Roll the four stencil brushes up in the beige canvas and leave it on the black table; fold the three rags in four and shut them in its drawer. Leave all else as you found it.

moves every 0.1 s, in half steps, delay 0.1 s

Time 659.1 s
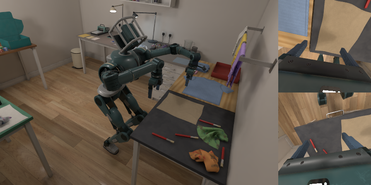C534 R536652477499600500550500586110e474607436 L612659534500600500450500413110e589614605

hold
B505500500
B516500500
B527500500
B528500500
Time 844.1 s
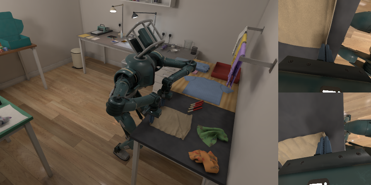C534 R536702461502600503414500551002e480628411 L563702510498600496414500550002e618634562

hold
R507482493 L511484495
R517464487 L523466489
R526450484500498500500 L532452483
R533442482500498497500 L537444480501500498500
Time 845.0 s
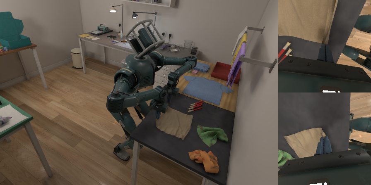C534 R547683454507600501414505550002e481620412 L575684503502600494414505550002e618624566

R543442474494500491500 L543442474495500489500
R543444474496500492500 L543442474494500491500
R544446473494500491500 L546442474494500491500
R546446474494500491500 L546442474494500491500e490466503
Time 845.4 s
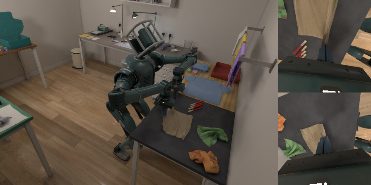C534 R558669448514599497414514550002e484616414 L586670496509599490414513550002e617618567

R544444473494500491500 L544444473495500489500
R544444473494500491500 L545444471495500489500
R546444474494500491500 L547444472495500489500
R546446474493500490500e517472510 L547444472493500490500
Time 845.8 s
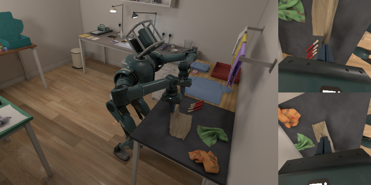C534 R567659443520598493415521549002e488611415 L595659491516598487416520550002e615612567

R546444474492500487500 L547444472493500490500
R544444473492500487500 L547442472492500487500
R545444471494500488500 L545442471492500487500
R547444472494500488500 L547444472494500488500
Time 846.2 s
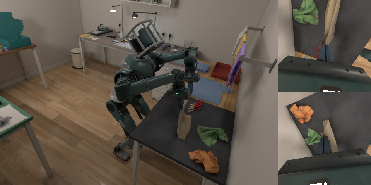C534 R577647437528595488417530548002e492606417 L605646485524595482418530548002e613607565

R547446472494500488500 L550446472494500488500
R550448472494500488500 L549448469492500487500e484476488
R551450470491502489500 L551448467492500487500
R550452472491502489500 L552450469492500487500
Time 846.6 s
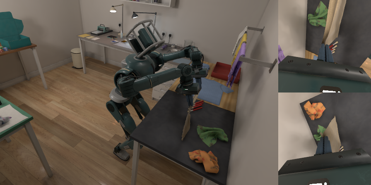C534 R588635430536592484420539546002e499602420 L616634479532592477421539547002e609602562

R548458471494500488500 L551456470492500487500
R544466473494500488500 L545464471493500490500
R537474480494500491500 L536474477494500491500
R528482485496500492500 L526482484
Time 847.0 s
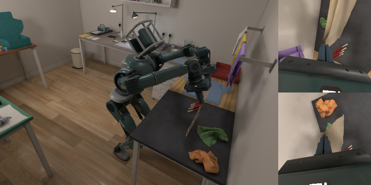C534 R599626424543588479424548544002e504600422 L628625472540587473425548544002e607601558

R513490492498500496500 L513490492498500496500
hold
L500500500
R500500500
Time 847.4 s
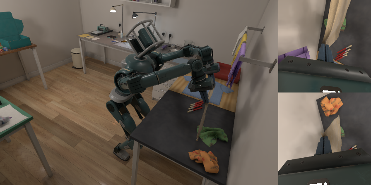C534 R600624423545587478425550544002e505600422 L629624471542586472425550544002e606601557

hold
hold
hold
hold
